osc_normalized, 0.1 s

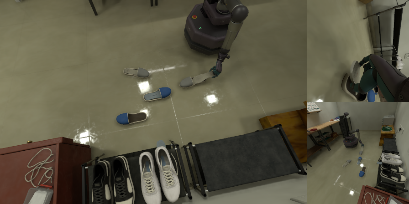R 489 -184 79, -1 -58 -82, 100 -2 1, 37, tips 15 11 124, 15 81 125, 6 45 63, -10 43 56, -22 42 51. Base. Camera 1086 -887 1308, -36 6 -93, 26 96 -3

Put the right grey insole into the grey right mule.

[-0.002, -0.103, -0.040, 0.000, 0.000, 0.000, 0.56, 0.000, 0.000, 0.000, 0.000, 0.000, 0.000, 0.000, 0.000, 0.000, 0.000, 0.000, 0.000, 0.000, 0.000, 0.000, 0.000, 0.000, 0.000]
